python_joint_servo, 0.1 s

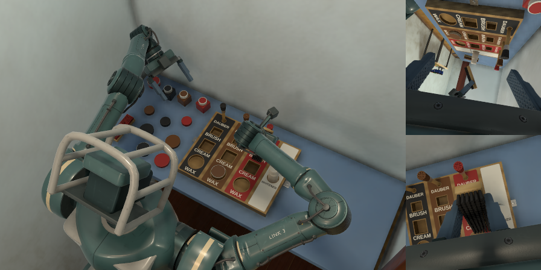R joints 119 42 -110 117 -103 72 78, 497 -151 206, 54 -1 -84, -2 -100 0, 33. L joints 114 -4 140 58 73 109 44, 540 206 200, -22 -75 -63, 97 -25 -5, 110. Torso joints 335. Base. Camera -171 -427 1369, 43 33 -84, 52 -85 -7
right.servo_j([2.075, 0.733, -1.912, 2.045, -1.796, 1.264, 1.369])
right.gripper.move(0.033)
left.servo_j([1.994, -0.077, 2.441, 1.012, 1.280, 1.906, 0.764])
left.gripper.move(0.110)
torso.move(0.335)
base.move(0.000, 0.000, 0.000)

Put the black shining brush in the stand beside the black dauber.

right.servo_j([2.082, 0.581, -1.904, 2.040, -1.928, 1.273, 1.554])
right.gripper.move(0.022)
left.servo_j([1.993, -0.076, 2.442, 1.012, 1.280, 1.906, 0.763])
